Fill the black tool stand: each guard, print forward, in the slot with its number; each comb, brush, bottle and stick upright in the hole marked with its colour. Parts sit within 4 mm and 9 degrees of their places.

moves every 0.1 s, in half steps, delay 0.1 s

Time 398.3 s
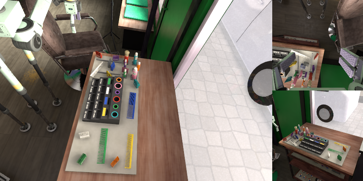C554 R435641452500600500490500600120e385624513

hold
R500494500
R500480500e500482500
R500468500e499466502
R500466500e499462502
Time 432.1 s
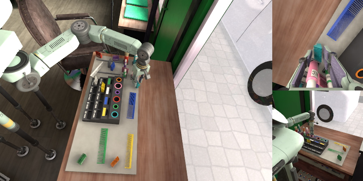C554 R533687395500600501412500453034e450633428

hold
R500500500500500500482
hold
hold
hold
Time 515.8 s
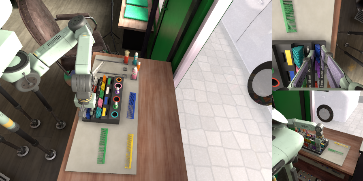C554 R468683336500600500400500504018e450624424

hold
R499480502
R501458503
R510436514
R522424525500500500504
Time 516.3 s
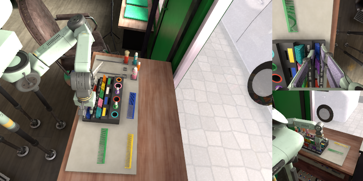C554 R468679336500600500400500504018e449623424

R538428548
R554448565500500500506
R564466578
R570476584500500500504
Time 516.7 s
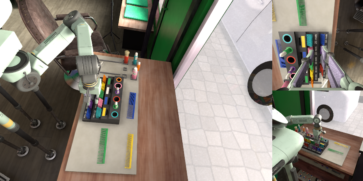C554 R476664345500600500400500504025e444621428

R568486583
R570492584503500499503
R571498587e486512515
R571500587501500498503e478488510
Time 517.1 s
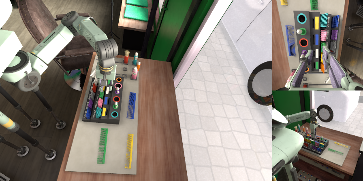C554 R490660363499600499400499504031e440626433

R570502584e480484506
R570500584501500498504
R572504585
R572506588501500498503
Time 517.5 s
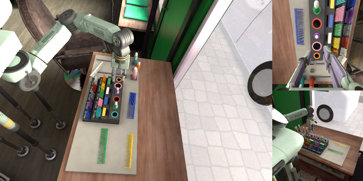C554 R507660384499600499400499504038e437626435

R573508586
R570510584503500499503
R568516580
R560522570502500497500
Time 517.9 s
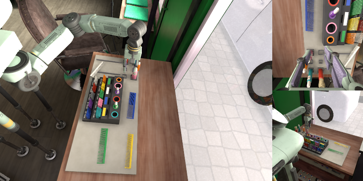C554 R520661400499600499400499504043e441628433

R542526550
R526528530
R511518512
R505506503
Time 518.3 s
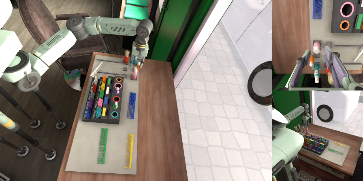C554 R529666411500600499400500504043e445631432

hold
hold
R499516497
R498534496
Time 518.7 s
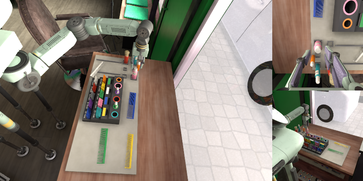C554 R529667412500600500400500504043e445631432

R498546499
R500548500
R500544500
R500534500
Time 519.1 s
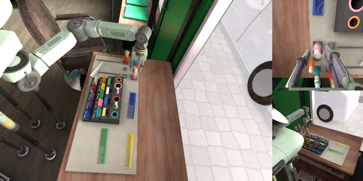C554 R529676411500600500400500504043e444635434

R500518500
R500506500
hold
R500500500500500500481
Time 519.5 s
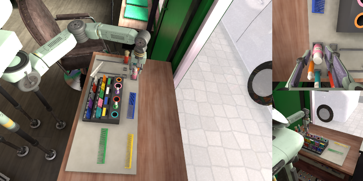C554 R529680411500600500400500504043e444637435

hold
hold
hold
hold
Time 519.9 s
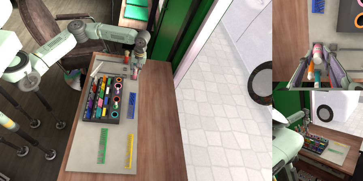C554 R529680411500600500400500504031e444637435

hold
hold
hold
R500482500
R498462499
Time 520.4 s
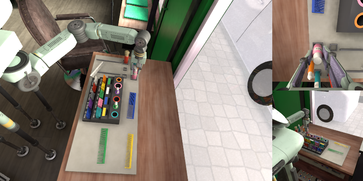C554 R529680411500600500400500504030e444637435

R494436494
R490420486
R477416469
R463422453
